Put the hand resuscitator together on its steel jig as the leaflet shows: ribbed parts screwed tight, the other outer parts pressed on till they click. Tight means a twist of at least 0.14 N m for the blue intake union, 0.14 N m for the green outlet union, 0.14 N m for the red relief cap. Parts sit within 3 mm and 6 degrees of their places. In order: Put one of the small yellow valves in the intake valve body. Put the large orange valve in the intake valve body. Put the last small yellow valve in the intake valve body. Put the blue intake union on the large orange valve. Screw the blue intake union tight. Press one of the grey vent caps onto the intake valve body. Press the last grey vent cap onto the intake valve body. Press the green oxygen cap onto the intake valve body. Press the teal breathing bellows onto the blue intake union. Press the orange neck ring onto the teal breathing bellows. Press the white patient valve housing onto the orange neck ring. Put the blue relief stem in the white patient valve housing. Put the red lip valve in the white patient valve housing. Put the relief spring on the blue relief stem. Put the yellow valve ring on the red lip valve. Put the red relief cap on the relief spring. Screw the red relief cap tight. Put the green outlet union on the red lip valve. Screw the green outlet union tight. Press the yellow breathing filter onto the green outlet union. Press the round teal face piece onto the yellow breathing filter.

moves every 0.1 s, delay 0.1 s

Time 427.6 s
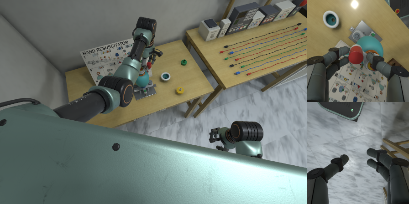C565 R577672274500600500479500598036t500473646i512525647m488526647e572620194 L492655381500600500455500410033t500525646i512475647m488475647e467601305

L501499499500444500500
L501499499500443500500
L501499499500444500500
L500498500501443500500
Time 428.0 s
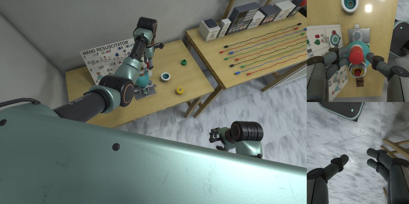C565 R577672274500600500479500598036t500473646i512525647m488526647e572620194 L492656381500600500536500407033t500525646i512475647m488475647e467600305

L500498500501443500500
L500499500500444500500
L500499500500446500500
L500499500500461500500
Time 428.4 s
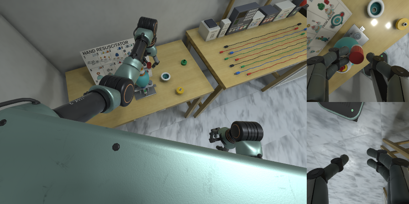C565 R577672274500600500479500598036t500473646i512525647m488526647e572620195 L493655381500600500593500463033t500525646i512475647m488475647e468600305

L499499499500480500500
L499499499500492500500
hold
hold
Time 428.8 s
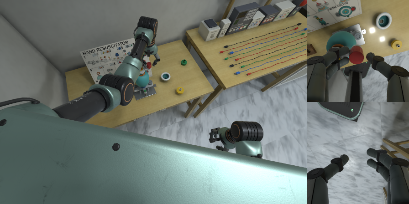C565 R577672274500600500479500598036t500473646i512525647m488526647e572620194 L493655381500600500600500500033t500525646i512475647m488475647e468600306

hold
Lt500495500i500505500m500505500
hold
Lt500495500i500505500m500505500
Lt500495500i500505500m500505500
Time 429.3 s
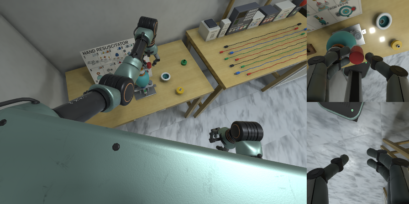C565 R577672274500600500479500598036t500473646i512525647m488526647e572620194 L493655381500600500600500500027t500522646i512478647m488478647e468600306

Lt500495500i500505500m500505500
Lt500499500i500501500m500502500
Lt500489495i500508497m500508497
Lt500478489i500516493m500516493
Lt500471484i500523490m500522490
hold
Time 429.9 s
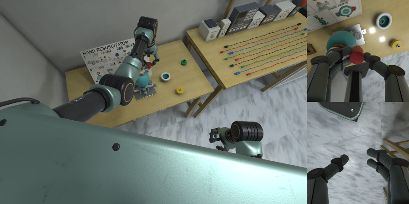C565 R577672274500600500479500598036t500473646i512525647m488526647e572620194 L493655381500600500600500500018t500518645i512482646m488482646e468600306

L500499499500507500500t500473486m500522491
L500499498500520499500i500523490
L499498498500535499500
L498499498501548500500
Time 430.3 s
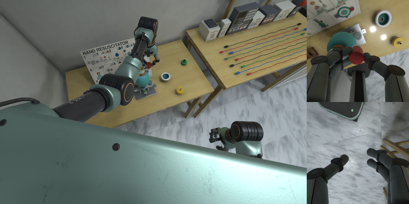C565 R577672274500600500479500598036t500473646i512525647m488526647e572620194 L493656381500600499599500487017t500517644i512482646m488483646e468600306

L498499498501555500500
L499499498500557500500
L498499498499558500500
L498499498500557500500
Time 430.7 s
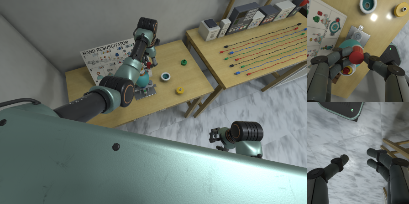C565 R577672274500600500479500598036t500473646i512525647m488526647e572620194 L493656381500600500564500423017t500517644i512482646m488483646e468601305

L497499499500556499500
L497499499500558500500
L497499499500557500500
L498499499500557500500
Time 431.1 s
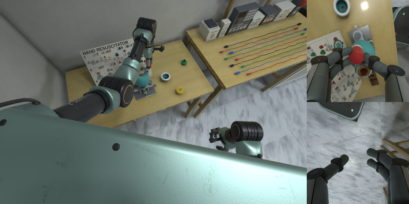C565 R577672274500600500479500598036t500473646i512525647m488526647e572620194 L492656381500600500487500401017t500517644i512482646m488483646e467601305

L498499500500557500500
L498499501500558500500
L498499501500558500500
L499499500500557501500
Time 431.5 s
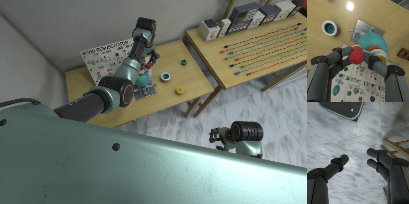C565 R577672274500600500479500598036t500473646i512525647m488526647e572620194 L492656381500600500418501443017t500517644i512482646m488483646e467601305

L499499500500549501500
L499499500500537500500
L499499500500523500500
L499499499500510500500
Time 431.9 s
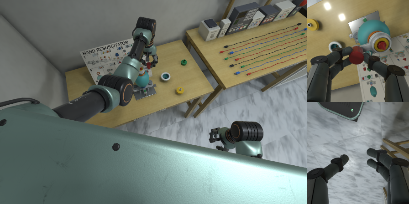C565 R577672274500600500479500598036t500473646i512525647m488526647e572620194 L491656382500600500400500509017t500517644i512482646m488483646e467600306

hold
hold
L499499499500507500500
L499499500500514500500
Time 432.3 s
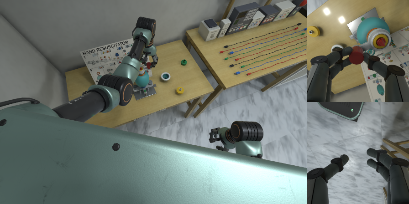C565 R577672274500600500479500598036t500473646i512525647m488526647e572620194 L492656382500600500402500518017t500517644i512482646m488483646e467600306

L499499500500517501500
L499499499500516501500
L500499499500516500500
L499499499501517500500
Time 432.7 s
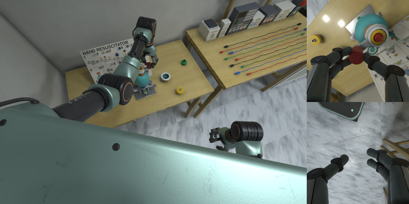C565 R577672274500600500479500598036t500473646i512525647m488526647e572620194 L492656382500600500408500539017t500517644i512482646m488483646e467600306

L499499499501517500500
L500499499500517500500
L500499500500516500500
L499499500500516500500
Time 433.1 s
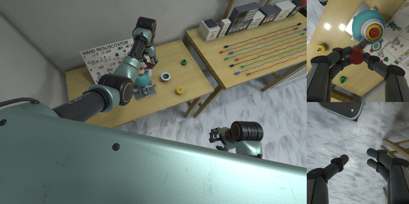C565 R577672274500600500479500598036t500473646i512525647m488526647e572620195 L492656382500600500420500560017t500517644i512482646m488483646e467600306

L499499499500500500500
hold
hold
hold
